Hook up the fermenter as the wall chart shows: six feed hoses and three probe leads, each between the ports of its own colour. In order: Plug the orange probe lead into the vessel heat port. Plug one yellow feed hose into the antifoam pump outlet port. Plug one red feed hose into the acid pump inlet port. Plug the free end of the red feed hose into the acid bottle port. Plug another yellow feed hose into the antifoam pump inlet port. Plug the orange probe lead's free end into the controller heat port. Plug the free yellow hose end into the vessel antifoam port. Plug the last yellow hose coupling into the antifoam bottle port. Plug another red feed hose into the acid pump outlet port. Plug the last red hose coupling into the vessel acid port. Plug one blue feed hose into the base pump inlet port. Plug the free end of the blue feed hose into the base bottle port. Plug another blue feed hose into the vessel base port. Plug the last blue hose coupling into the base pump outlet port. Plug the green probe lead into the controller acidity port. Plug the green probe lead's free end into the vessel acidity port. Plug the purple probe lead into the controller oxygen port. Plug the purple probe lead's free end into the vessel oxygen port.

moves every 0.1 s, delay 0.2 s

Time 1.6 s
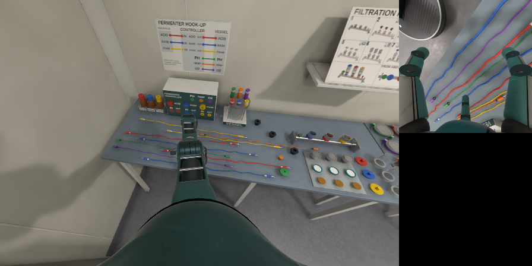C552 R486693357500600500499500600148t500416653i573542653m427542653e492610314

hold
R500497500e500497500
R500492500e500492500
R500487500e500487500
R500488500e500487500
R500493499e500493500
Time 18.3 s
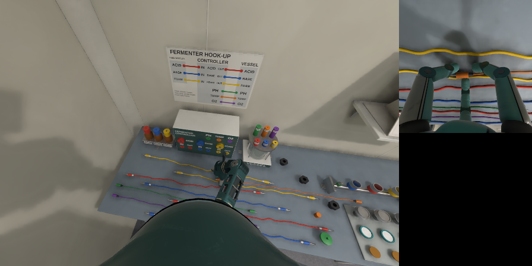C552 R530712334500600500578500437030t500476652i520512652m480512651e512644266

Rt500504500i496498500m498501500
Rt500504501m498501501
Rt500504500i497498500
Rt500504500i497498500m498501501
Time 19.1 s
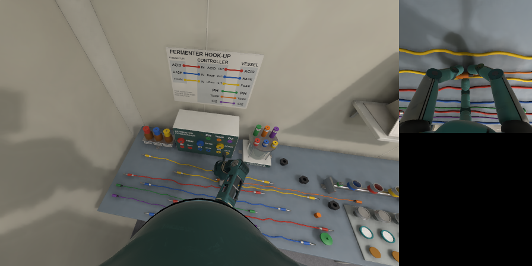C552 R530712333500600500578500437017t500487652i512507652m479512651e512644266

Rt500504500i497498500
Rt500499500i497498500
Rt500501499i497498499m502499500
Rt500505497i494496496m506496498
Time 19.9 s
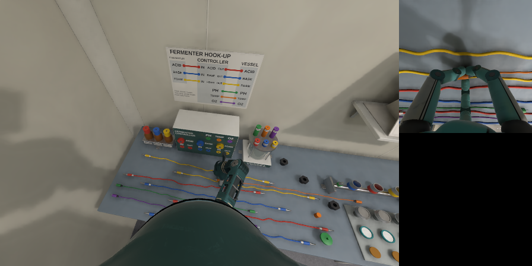C552 R530712333500600500578500437010t500492651i507504651m480512651e512644266

R500478500i496498498m504498499
R500480500t500502499i497498499m503498499
R499490499
hold
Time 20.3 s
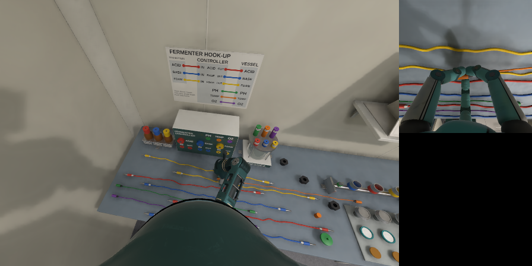C552 R530706333500600500578500437009t500492651i507504651m480511651e511644264

hold
Ri496498498m504498499
hold
R498500501t500504498i494496496m506496497
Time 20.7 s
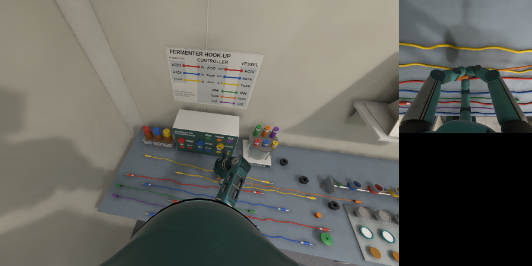C552 R530705332500600500578500437010t500492651i507504652m480511651e511644264

R487500502t500510494i487492491m514492493
R473499504500501500500t500516491i480488485m521488488
R460494504t500517490i479488484m522487487
R452490502i479488484
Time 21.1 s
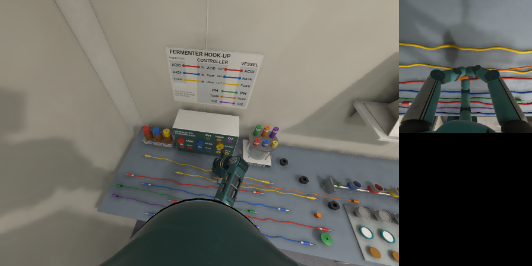C552 R527705333500600500578500437008t500493651i507504651m481511651e510645264

R449487502i478487483m522487486
R448487502500500501500t500517489m523487486
R449490505500500502500
R449495508501501502500
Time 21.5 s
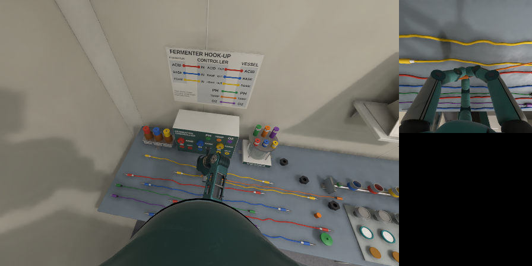C552 R508701334501600500577499436006t500494650i506504651m482510651e504646260

R449500513
R449504515501502501500
R450507516502503501500
R450508517503503501500
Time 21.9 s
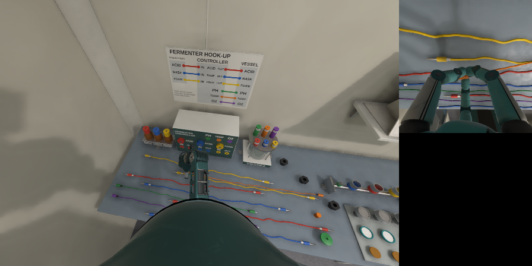C552 R485698338499600500576501436006t500494650i506504651m482510651e499646261

R451509517503502501500
R451510517502502502500
R454512519500503502500
R459513522499503502500
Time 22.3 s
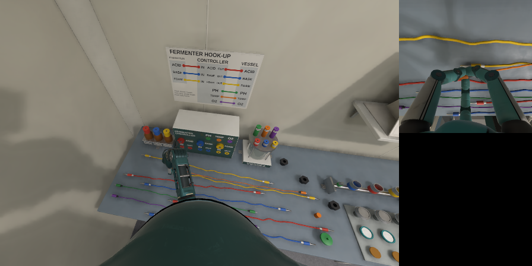C552 R460702346498600504574504432006t500494650i506504651m482510651e493644268

R470512521498503502500
R482510517498502501500
R492510510
R499510503
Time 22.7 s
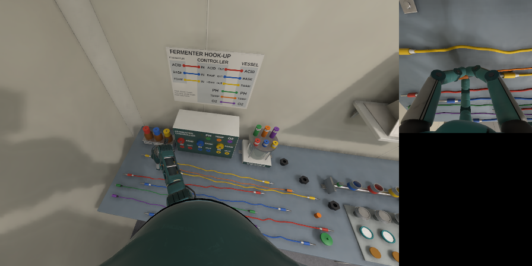C552 R445707354497600501571503429006t500494650i506504651m482510651e484638281

R501508499
R501505500t500513492i483490487m518490490
Rt500504497i494496496m506496497
Rt500499500i501500500m499500500
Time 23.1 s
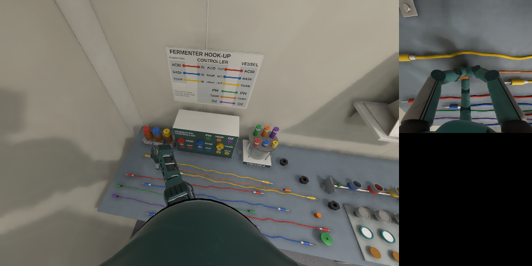C552 R442712356496600500570503429006t500494650i506504651m482510651e481635285

Rt500499500
Rt500499500i501501500m499501500
Rt500498500i502501500m499501500
Rt500493500i506504500m495503500
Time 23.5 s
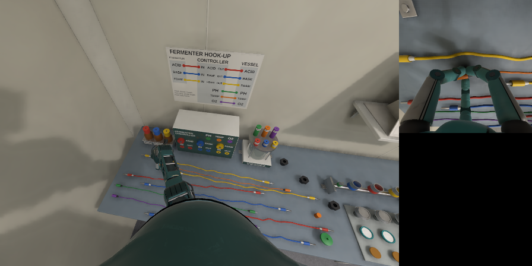C552 R443712356496600501570503429010t500492651i508504651m480512651e482635285

R500501500t500487501i511506501m493504501
R500501500m495503501
Rt500492501i507504501m498501501
R500499500m501499501
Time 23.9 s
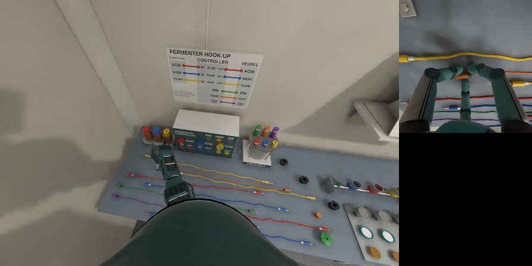C552 R443712356496600501570503429026t500482652i515509651m475515652e482635286

R501494500m502499500
R501488500m503498500
R501481500m504498499
R501478499m504498500
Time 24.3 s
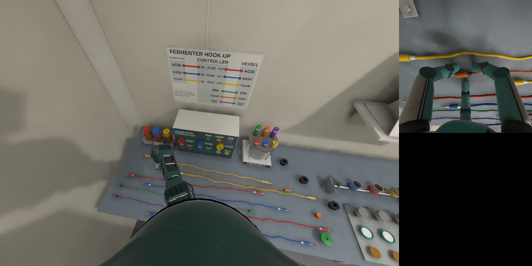C552 R443711356496600501570503429033t500477652i520511652m475515653e482635285

R501485499m503498500
hold
hold
hold
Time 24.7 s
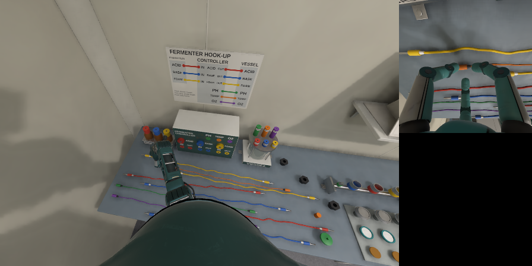C552 R443703356496600501570504429030t500477652i520511652m479512652e483636283

hold
hold
R501498500501497503500t500504500i496498500m504498500
R503497499503494507500
R505497497504491510500t500501500i499500500m501499500
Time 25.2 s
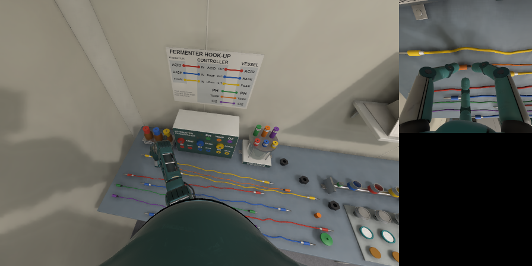C552 R443703356496600501570503429030t500477652i520511652m480512652e483636283

R506495496505489511500t500506498i492496497m508495497
R506493497506489512500t500501500i499499500m501499500
R505493497507489513500t500506497i492496496m508495496
R506492497507490513500t500499501i502501501m498501501
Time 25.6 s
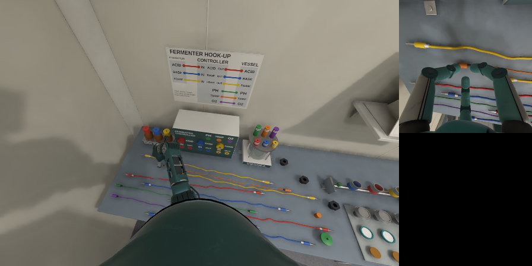C552 R444702355483598505577517439022t500481652i516509652m483510652e488639279

R507491497507490513500
R509490498508490513500
R512492498508491514500
R516496497508492514500i501501501
